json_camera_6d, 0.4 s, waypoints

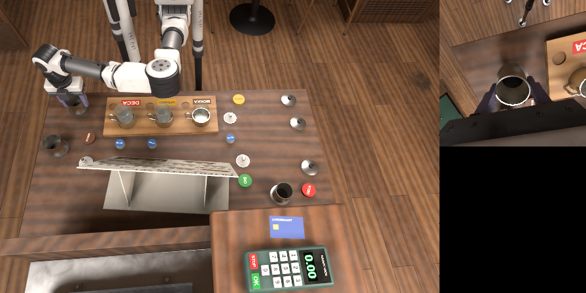R -527 -159 1043, -8 45 89, 99 -3 11, 60. Base. Camera 973, 7 -44 -89
{"arm": {"position": [-0.527, -0.159, 1.043], "rotation": [-0.078, -0.891, 0.448, 0.994, -0.034, 0.106], "gripper": 0.060}, "base": [0.000, 0.000, 0.000]}

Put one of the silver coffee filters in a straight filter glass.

{"arm": {"position": [-0.440, -0.174, 0.974], "rotation": [-0.078, -0.891, 0.448, 0.994, -0.034, 0.106], "gripper": 0.055}, "base": [0.000, 0.000, 0.000]}
